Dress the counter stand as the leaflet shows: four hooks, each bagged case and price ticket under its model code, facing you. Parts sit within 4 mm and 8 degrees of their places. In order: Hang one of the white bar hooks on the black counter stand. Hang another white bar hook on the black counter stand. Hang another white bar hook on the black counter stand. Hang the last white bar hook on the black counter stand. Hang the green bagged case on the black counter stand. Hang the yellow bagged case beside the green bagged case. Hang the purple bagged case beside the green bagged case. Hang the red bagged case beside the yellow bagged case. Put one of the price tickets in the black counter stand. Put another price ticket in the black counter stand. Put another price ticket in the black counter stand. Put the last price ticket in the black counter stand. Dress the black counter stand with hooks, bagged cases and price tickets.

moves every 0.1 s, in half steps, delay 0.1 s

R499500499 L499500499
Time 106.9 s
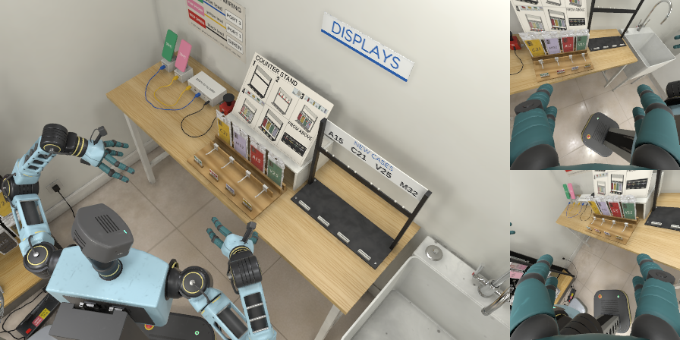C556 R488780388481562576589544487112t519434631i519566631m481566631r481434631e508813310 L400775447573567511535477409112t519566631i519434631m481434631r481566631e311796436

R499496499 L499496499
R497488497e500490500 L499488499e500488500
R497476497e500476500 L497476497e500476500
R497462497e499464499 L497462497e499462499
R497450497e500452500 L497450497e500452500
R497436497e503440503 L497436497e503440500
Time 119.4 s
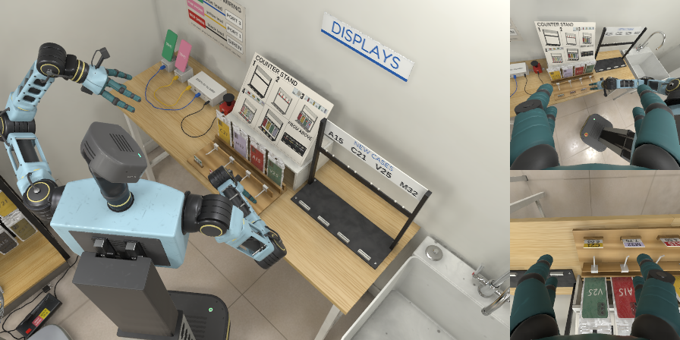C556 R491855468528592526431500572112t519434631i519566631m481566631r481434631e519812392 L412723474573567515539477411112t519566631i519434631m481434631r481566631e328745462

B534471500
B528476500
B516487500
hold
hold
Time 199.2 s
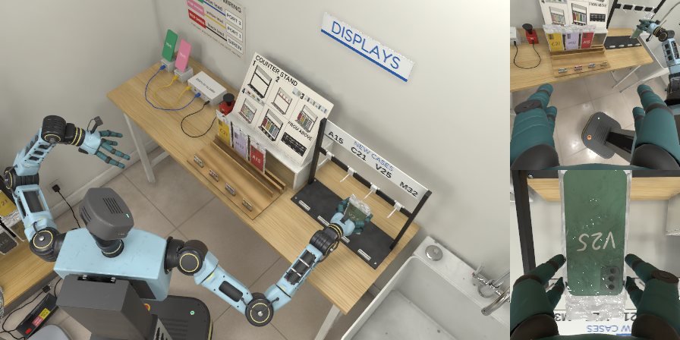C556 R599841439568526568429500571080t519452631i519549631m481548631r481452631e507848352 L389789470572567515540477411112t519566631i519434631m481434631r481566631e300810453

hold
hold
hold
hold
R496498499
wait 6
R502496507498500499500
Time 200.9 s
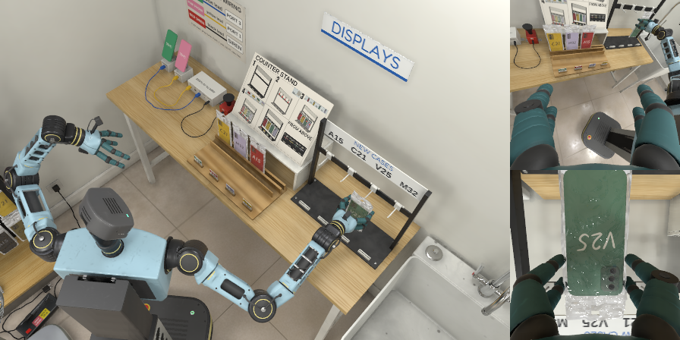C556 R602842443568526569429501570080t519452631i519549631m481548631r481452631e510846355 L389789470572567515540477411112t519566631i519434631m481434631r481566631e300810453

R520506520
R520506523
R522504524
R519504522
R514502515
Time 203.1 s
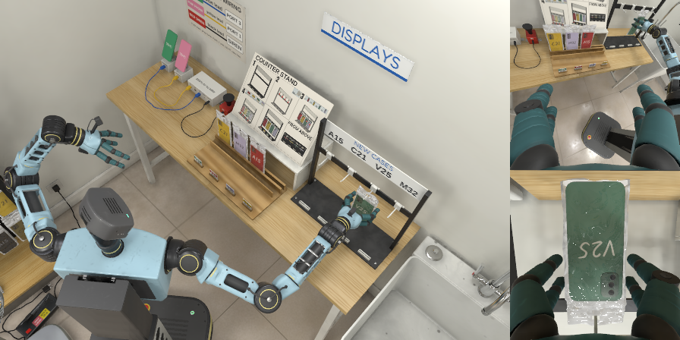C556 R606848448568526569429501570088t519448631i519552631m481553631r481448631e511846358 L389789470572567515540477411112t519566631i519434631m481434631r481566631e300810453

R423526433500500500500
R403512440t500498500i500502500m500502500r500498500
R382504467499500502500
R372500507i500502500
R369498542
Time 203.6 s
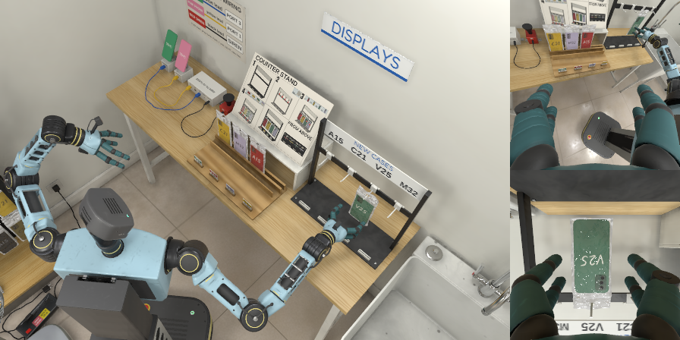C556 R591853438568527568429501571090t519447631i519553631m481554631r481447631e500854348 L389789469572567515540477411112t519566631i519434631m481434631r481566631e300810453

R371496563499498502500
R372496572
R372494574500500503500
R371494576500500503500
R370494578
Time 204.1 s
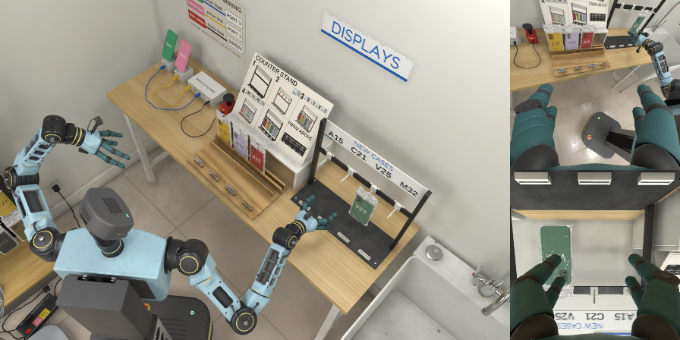C556 R566853449568528568429501571092t519446631i519554631m481554631r481446631e492865350 L389789470572567515540477411112t519566631i519434631m481434631r481566631e300810453

R370496578498498503500
R374496579
R376498583
R381498586
R386502592
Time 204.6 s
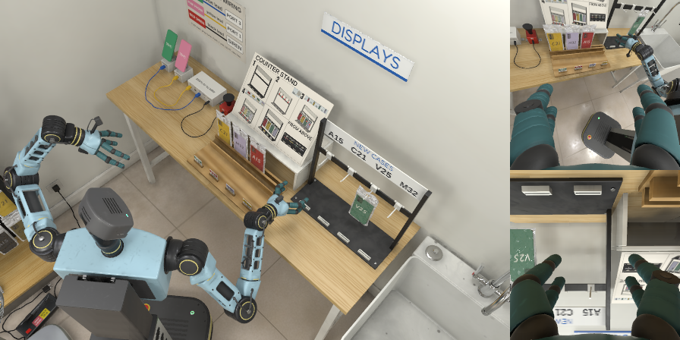C556 R540853466568530567429500571092t519446631i519554631m481554631r481446631e492872362 L389789470572567515540477411112t519566631i519434631m481434631r481566631e300810453

R390502598
R395504601503500500500
R396506602
R396506602
R395506604
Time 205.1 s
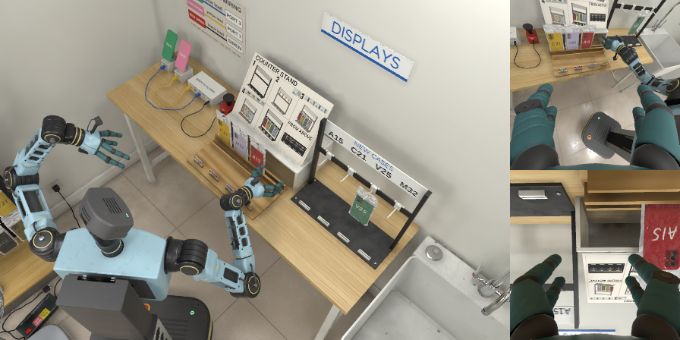C556 R517854488569529567430500572092t519446631i519554631m481554631r481446631e494875389 L389789470572567515540477411112t519566631i519434631m481434631r481566631e300810453

R396506607501496498500
R396506607
R396506607
R394506606501498498500
R394506606
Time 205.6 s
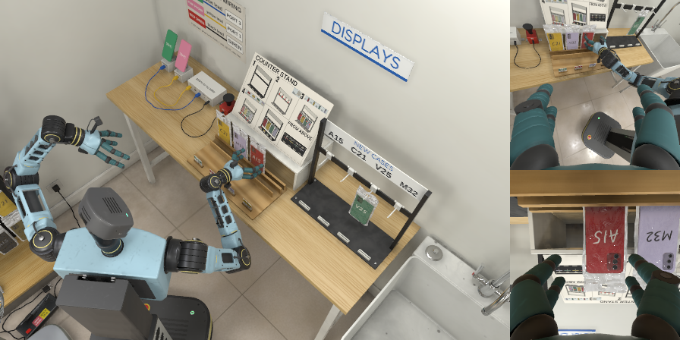C556 R496856510569528567430500572092t519446631i519554631m481554631r481446631e482876413 L389789470572567515540477411112t519566631i519434631m481434631r481566631e300810453

R394506606503498500500
R397506605
R397508605503496500500
R397508605
R402508602501496498500
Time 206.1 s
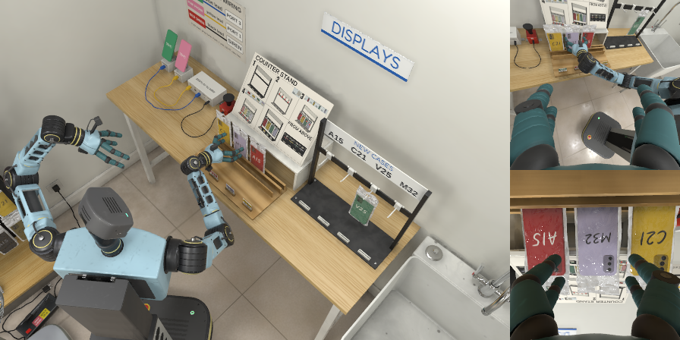C556 R478857530570527567431500572092t519446631i519554631m481554631r481446631e469871428 L388789470572567515540477411112t519566631i519434631m481434631r481566631e300810453

R414508596
R437508578
R468506553
R491504528
hold
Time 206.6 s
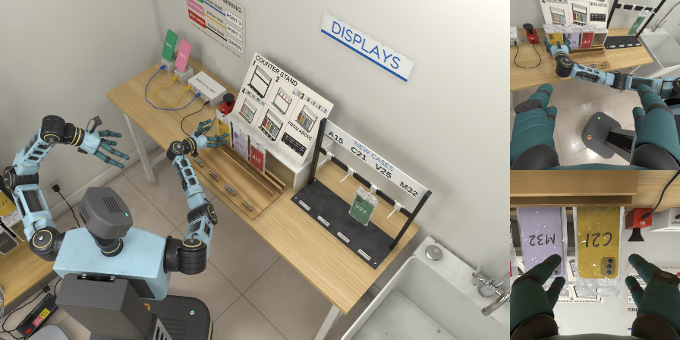C556 R462858549570525567430501572092t519446631i519554631m481554631r481446631e454858442 L388789470572567515540477411112t519566631i519434631m481434631r481566631e300810453

hold
R503502500
hold
hold
hold
hold
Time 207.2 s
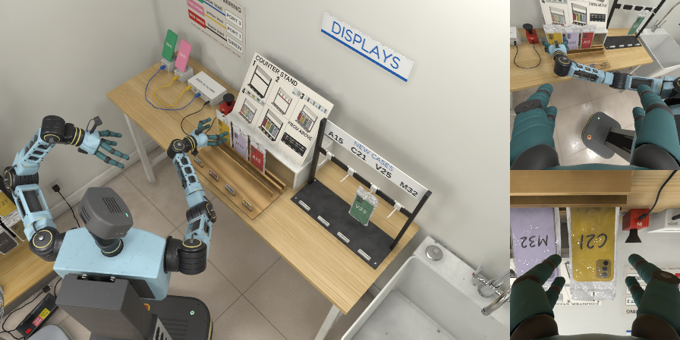C556 R463858550569526568429500571092t519446631i519554631m481554631r481446631e454858442 L388789470572567515540477411112t519566631i519434631m481434631r481566631e300810453

R505500496
hold
R505500496
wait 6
R509500504
R518500513
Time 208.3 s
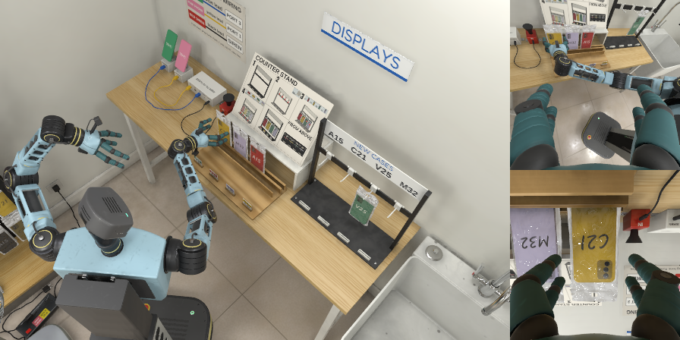C556 R463859550569526568429500571092t519446631i519554631m481554631r481446631e454858442 L388789470572567515540477411112t519566631i519434631m481434631r481566631e300810453

R528500523
R530498527
R530498527
R528496523
R520498513
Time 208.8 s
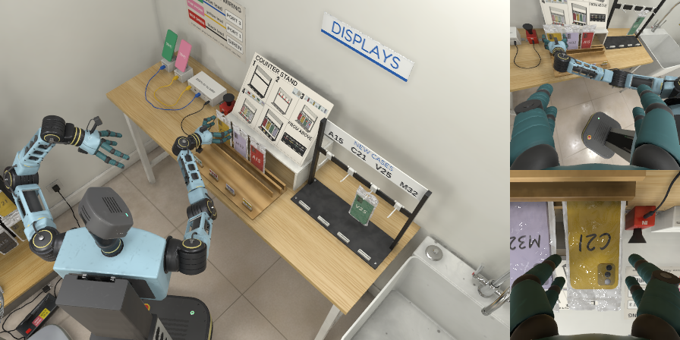C556 R468859554569526568430500571092t519446631i519554631m481554631r481446631e454854445 L388789470572567515540477411112t519566631i519434631m481434631r481566631e300810453

R511498506
hold
Rt500506500i500494500m500494500r500505500
Rt500512500i500488500m500488500r500511500
Rt500512500i500488500m500488500r500511500
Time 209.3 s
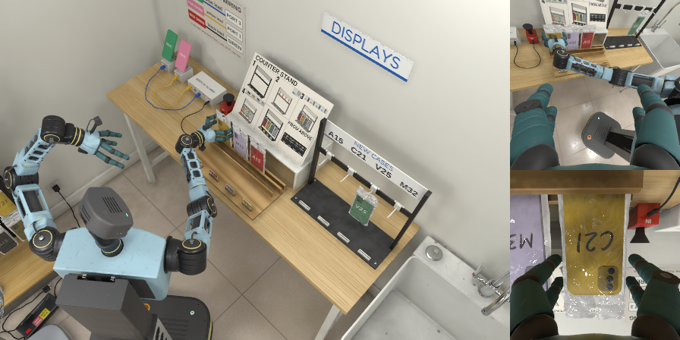C556 R470859556569526568430500571090t519447631i519553631m481553631r481447631e455852446 L388789470572567515540477411112t519566631i519434631m481434631r481566631e300810453

Rt499500500i500501500m500501500r500505500
Rt500504501i500493501m500493501r500504501
Rt500509501i500484501m500485501r500511501
R502494497t500513500i500478500m500479500r500516500
R502478497i500480500r500517500
R502456497t500513500
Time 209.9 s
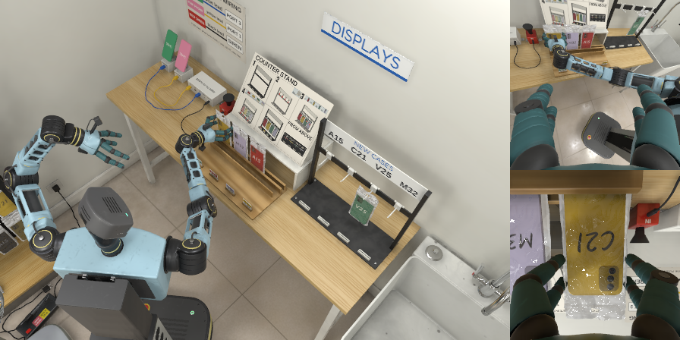C556 R470858556569526568429500571081t519452631i519549631m481548631r481452631e455852446 L388789470572567515540477411112t519566631i519434631m481434631r481566631e300810453

R500434497
R496422492
R479430472
R465446447
R486468418
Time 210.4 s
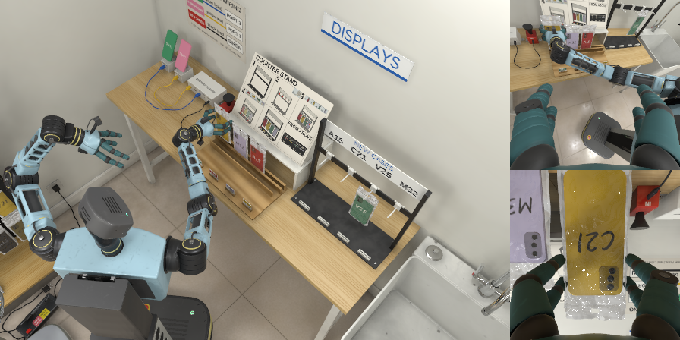C556 R467845553568526568429500571080t519452631i519549631m481548631r481452631e455852446 L388789470572567515540477411112t519566631i519434631m481434631r481566631e300810453

R524484398
R565494389
R590498390
R603500392
R606500394
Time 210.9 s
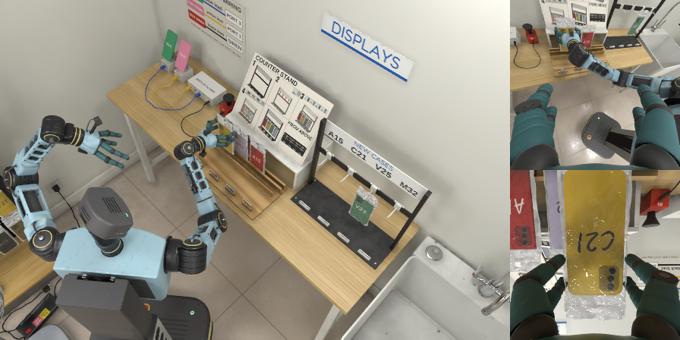C556 R475843535568526569429500570080t519452631i519549631m481548631r481452631e464864437 L388789470572567515540477411112t519566631i519434631m481434631r481566631e300810453

R606500394
R604498393
R607498393
R607498393
R606500394
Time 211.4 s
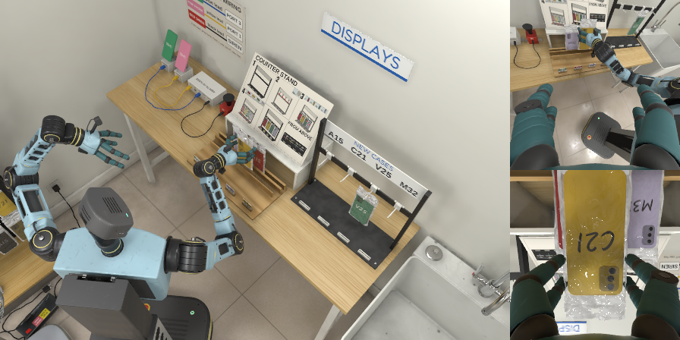C556 R496843514568526569429500570080t519452631i519549631m481548631r481452631e480873420 L388789470572567515540477411112t519566631i519434631m481434631r481566631e300810453

R604500393
R603498395
R604498393
R603496395
R605496396
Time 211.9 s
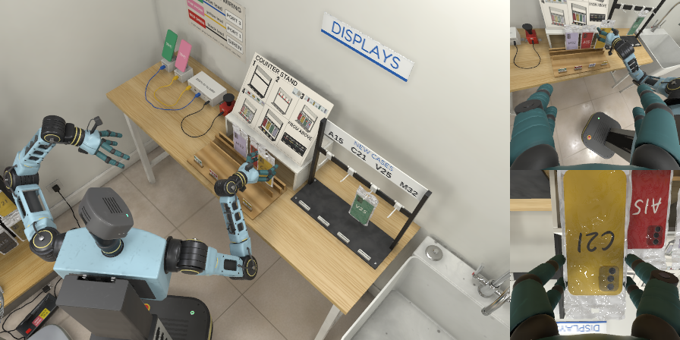C556 R517843493568526569429500570080t519452631i519549631m481548631r481452631e493875398 L389789470572567515540477411112t519566631i519434631m481434631r481566631e300810453

R606496397
R611496401
R613496405
R617496410
R620494415
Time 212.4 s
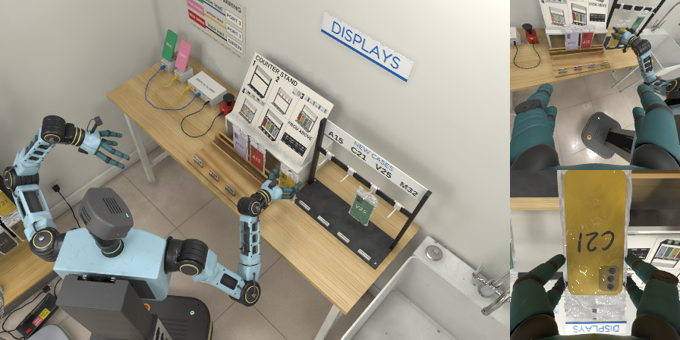C556 R539843473568526569429500570080t519452631i519549631m481548631r481452631e495874376 L389789470572567515540477411112t519566631i519434631m481434631r481566631e300810453

R624494420
R627492423
R627492430
R621492451
R611494475
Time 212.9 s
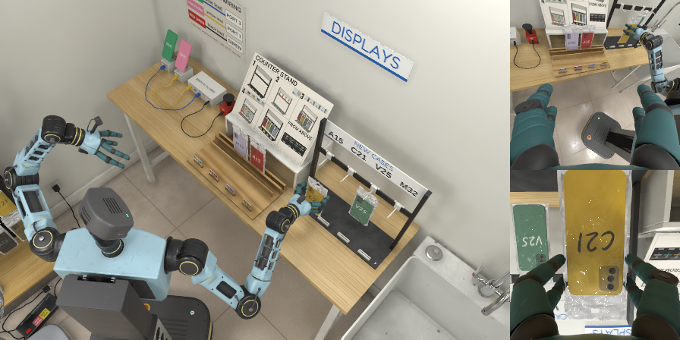C556 R565842458568526569429500570080t519452631i519549631m481548631r481452631e496870364 L389789470572567515540477411112t519566631i519434631m481434631r481566631e300810453

R583496499
R556496512
R529496514
R514496511
R504498505
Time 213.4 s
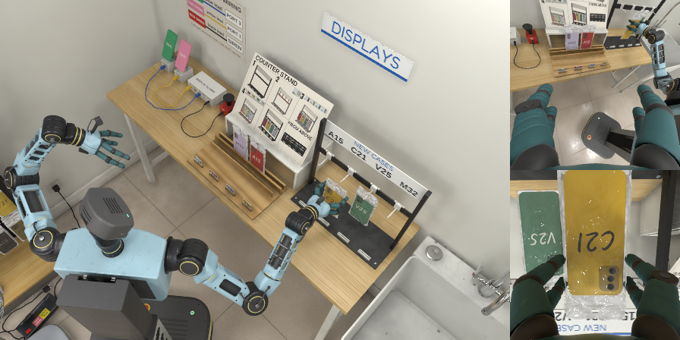C556 R580842458568526568429500571080t519452631i519549631m481548631r481452631e502865366 L389789470572567515540477411112t519566631i519434631m481434631r481566631e300810453

hold
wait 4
R496496499
R493496500
hold
hold
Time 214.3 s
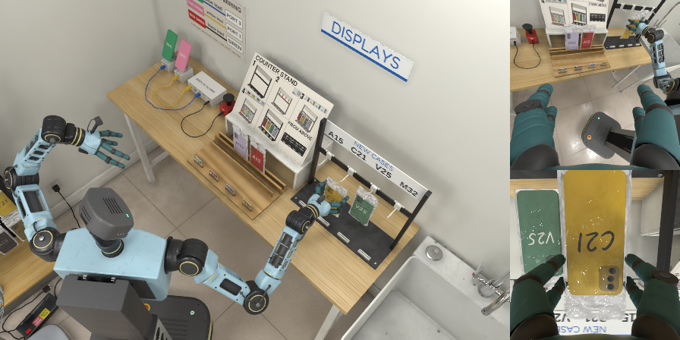C556 R580842459568526568429500571080t519452631i519549631m481548631r481452631e503864367 L389789470572567515540477411112t519566631i519434631m481434631r481566631e300810453

hold
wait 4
R506498502
R514498508
R519498514
R520500517
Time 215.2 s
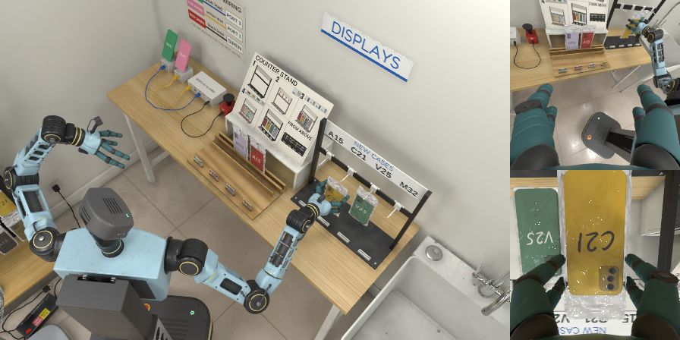C556 R581842459568526568429500571080t519452631i519549631m481548631r481452631e503864367 L389789470572567515540477411112t519566631i519434631m481434631r481566631e300810453

R518502519
R517504518
R517506520
R519506522
R522504521
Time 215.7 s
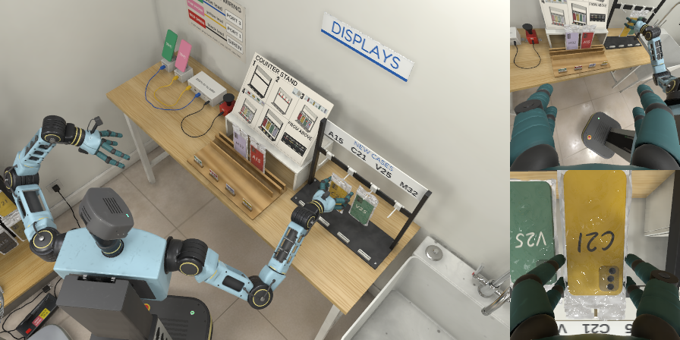C556 R586843464568526568429500571080t519452631i519549631m481548631r481452631e507861371 L389789470572567515540477411112t519566631i519434631m481434631r481566631e300810453

R520504520
R513502512
hold
R500498500
hold
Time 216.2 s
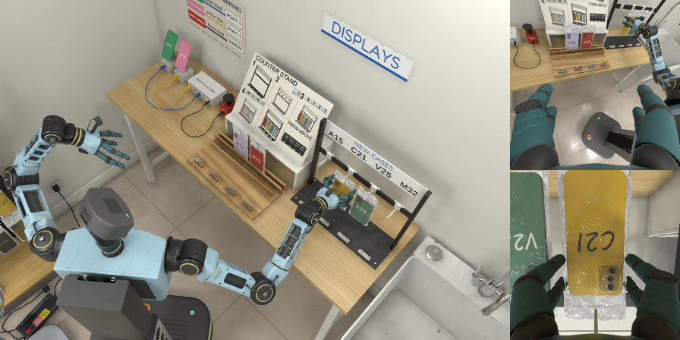C556 R589844467568526568429500571080t519452631i519549631m481548631r481452631e509860373 L389789470572567515540477411112t519566631i519434631m481434631r481566631e300810453

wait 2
Rt500509500i500486500m500486500r500512500
Rt500503500i500495500m500495500r500504500
Rt500499500i500501500m500501500r500499500
Rt500497500i500503500m500503500r500497500
Rt500497500i500503500m500503500r500497500
hold
Rt500498500i500501500r500499500
hold
R497500498r500499500
R494516495
R488536489
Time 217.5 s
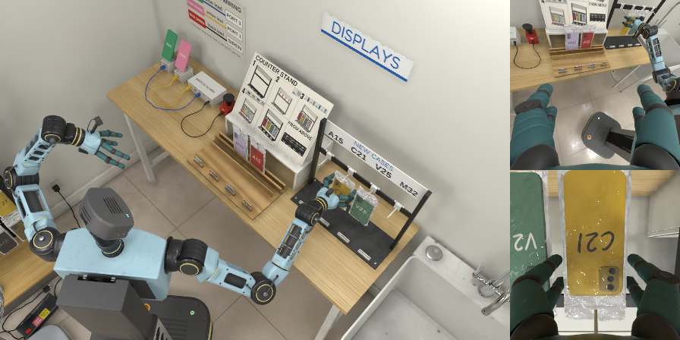C556 R589844467568526568429500571089t519447631i519552631m481552631r481448631e509860373 L389789470572567515540477411112t519566631i519434631m481434631r481566631e300810453

R475548474e467536481
R458548459e453544465
R437534441e441546449
R417518431t500498500i500502500m500502500r500498500e433544440
R395506444499500502500e429542447
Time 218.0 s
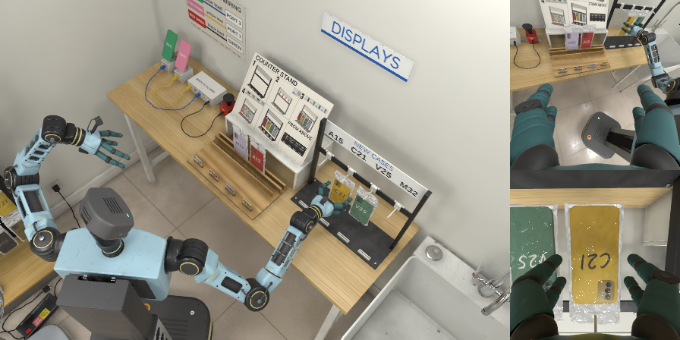C556 R583852462568526568429500571089t519447631i519552631m481552631r481448631e502866368 L389789470572567515540477411112t519566631i519434631m481434631r481566631e300810453

R378500469m500502500e432540464
R369498505498498503500e443538490
R366498533498498503500
R366496550498498503500
R365496557498500503500
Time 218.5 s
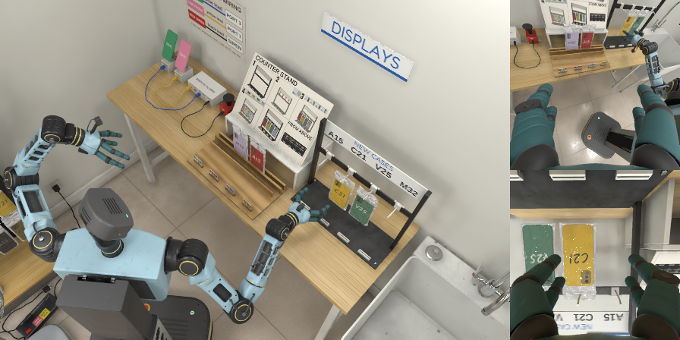C556 R557853458568528568429500571092t519446631i519554631m481554631r481446631e487876363 L389789470572567515540477411112t519566631i519434631m481434631r481566631e300810453

R368496564498500503500
R372496572
R379500579
R384502588
R390506595
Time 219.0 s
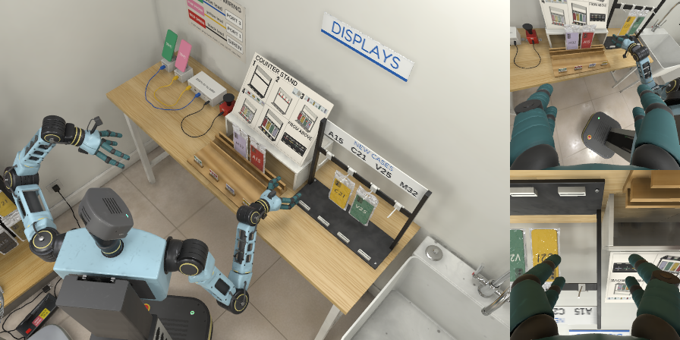C556 R534853471568530567430500571092t519446631i519554631m481554631r481446631e485880372 L389789470572567515540477411112t519566631i519434631m481434631r481566631e300810453

R396506600503498500500e478516600
R399508602
R401508603504498498500
R398508604
R398508604
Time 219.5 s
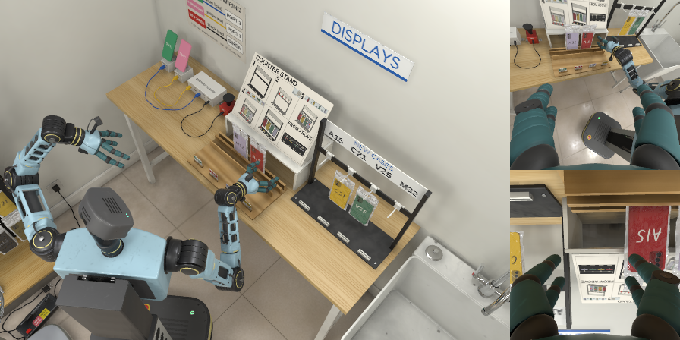C556 R513855491568529567430500571092t519446631i519554631m481554631r481446631e480883392 L389789470572567515540477411112t519566631i519434631m481434631r481566631e300810453

R398506604501498498500
R398508604502498497500
R400508605
R401510603
R413508597503498500500
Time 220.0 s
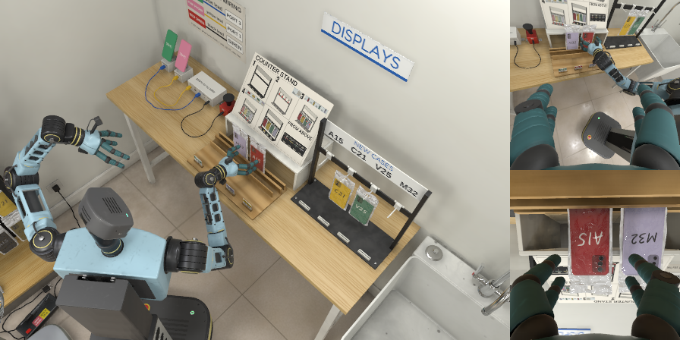C556 R493857513569527567430500572092t519446631i519554631m481554631r481446631e470881412 L388789470572567515540477411112t519566631i519434631m481434631r481566631e300810453

R428506586
R458504563
R486504539
R501504518
hold
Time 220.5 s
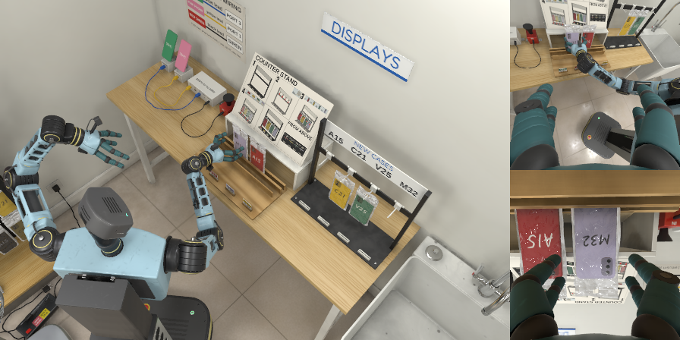C556 R480858530569525568430500572092t519446631i519554631m481554631r481446631e461875426 L388789470572567515540477411112t519566631i519434631m481434631r481566631e300810453

hold
hold
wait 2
R504500498
R505500496
hold
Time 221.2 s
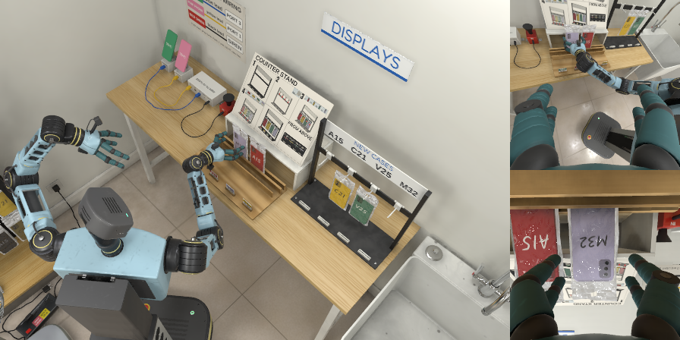C556 R481858531569526568430500571092t519446631i519554631m481554631r481446631e461875426 L388789470572567515540477411112t519566631i519434631m481434631r481566631e300810453

hold
hold
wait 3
R510498507
R518498516
R528498523
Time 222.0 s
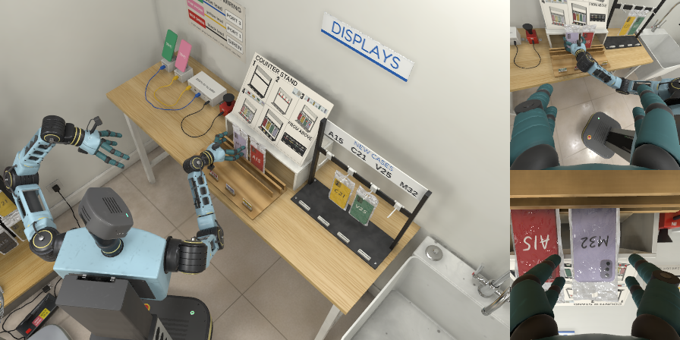C556 R482859531569526568430500571092t519446631i519554631m481554631r481446631e462875426 L388789470572567515540477411112t519566631i519434631m481434631r481566631e300810453

R531498528500498500500
R531498528
R528498526
R521498516
hold
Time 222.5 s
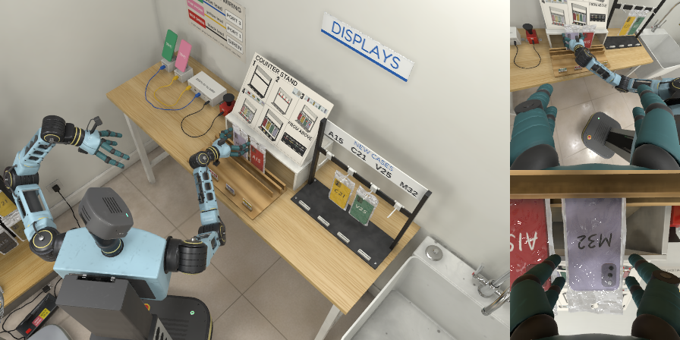C556 R487858537568526568429500571092t519446631i519554631m481554631r481446631e464872429 L388789470572567515540477411112t519566631i519434631m481434631r481566631e300810453

hold
Rt500507500i500494500m500494500r500505500
Rt500513500i500488500m500488500r500511500
Rt500513500i500488500m500488500r500511500
Rt500500501i500501500m500501500r500511500
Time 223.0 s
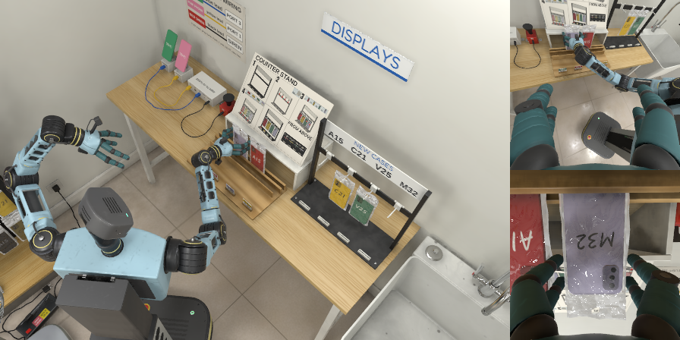C556 R489858538568526568429500571083t519451631i519550631m481550631r481450631e464872429 L388789470572567515540477411112t519566631i519434631m481434631r481566631e300810453

Rt500504501i500493501m500493501r500504501
Rt500509501i500485501m500485501r500510501
R500496497t500513499i500477500m500477500r500515500
R498478499t500513500i500479500m500479500r500517500
R498456499i500480500m500481500
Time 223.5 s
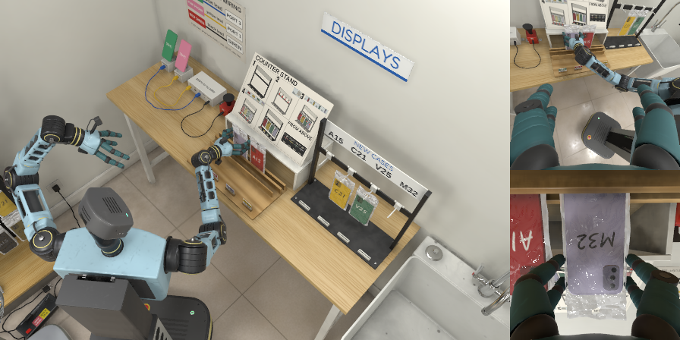C556 R489858538568526569429500571081t519452631i519549631m481549631r481452632e464872429 L388789470572567515540477411112t519566631i519434631m481434631r481566631e300810453

R500434497
R496424492
R479430472
R465446447
R486466418
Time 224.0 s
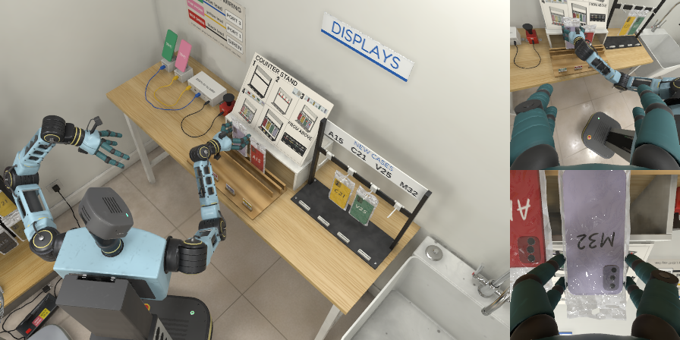C556 R488847537568526569429500570081t519452631i519549631m481549631r481452631e464869433 L388789470572567515540477411112t519566631i519434631m481434631r481566631e300810453

R524482398
R567492390
R591498391
R603498392
R606498394
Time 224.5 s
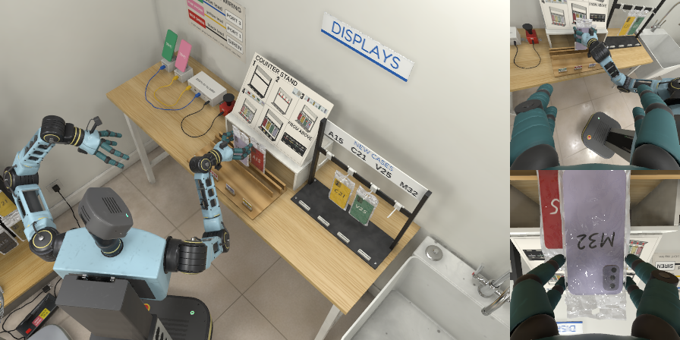C556 R494843516567526569428499570080t519452631i519549631m481549631r481452631e471878419 L388789470572567515540477411112t519566631i519434631m481434631r481566631e300810453

R606498394
R606498394
R604498393
R607498393500502497500
R606498394
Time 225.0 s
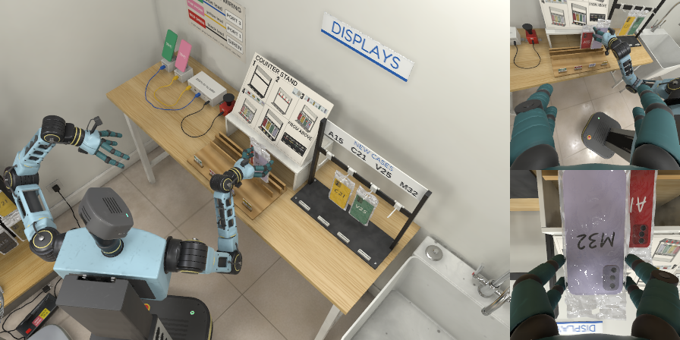C556 R513843497567526569428499570081t519452631i519549631m481549631r481452631e480881404 L388789470572567515540477411112t519566631i519434631m481434631r481566631e300810453

R606496394
R606496397
R608496398
R610496400e508494429
R611496401e505492436
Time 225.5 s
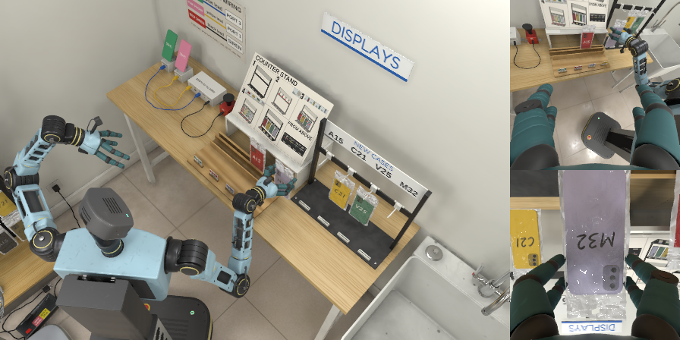C556 R535843477567526569428500570080t519452631i519549631m481549631r481452631e486881384 L389789470572567515540477411112t519566631i519434631m481434631r481566631e300810453

R612496404
R613496405
R612494406
R614494408
R614494408
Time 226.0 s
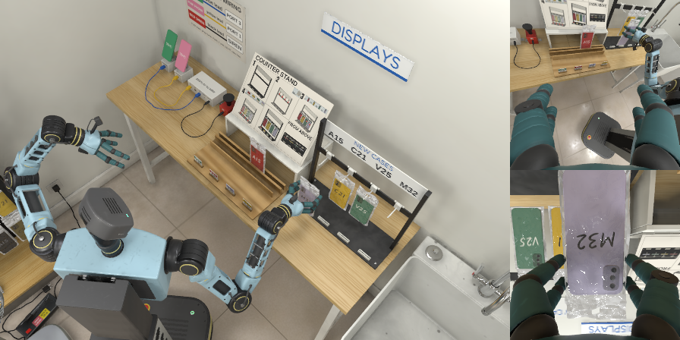C556 R558843457567526569428500570080t519452631i519549631m481549631r481452631e488878371 L389789470572567515540477411112t519566631i519434631m481434631r481566631e300810453

R614494408
R614494408e528472476
R614494408e532470484
R614494408
R614494408
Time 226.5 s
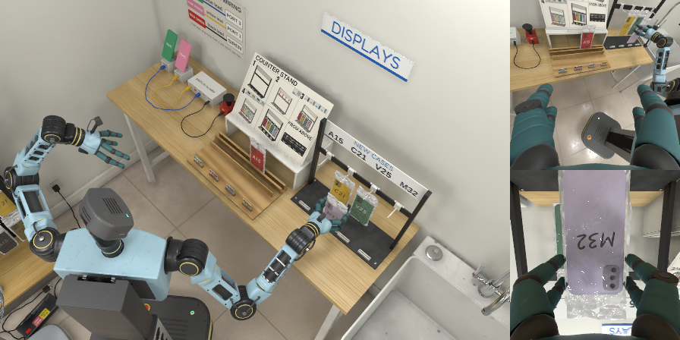C556 R583842437567526569428500570080t519452631i519549631m481549631r481452631e495871364 L389789470572567515540477411112t519566631i519434631m481434631r481566631e300810453

R614496408
R613496412
R610496432
R604496458
R582498486
